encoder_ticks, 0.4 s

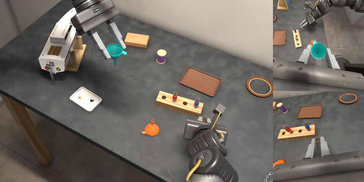R joints 31 42 -23 73 -42 -15 -133, 683 -408 45, 73 30 -62, 38 -92 0, 13. L joints 90 -1 -83 58 -60 24 -123, 586 -149 269, -12 -69 -71, -98 17 0, 42. Torso joints 787. Camera 176 -530 799, 50 37 -78, 60 -80 0
2396,2527,1792,2877,1570,1872,533,13,3074,2031,1104,2709,1364,2323,644,42,787

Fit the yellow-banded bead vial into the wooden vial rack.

2419,2558,1802,2959,1504,1840,609,9,3068,2024,1103,2707,1374,2315,644,40,787
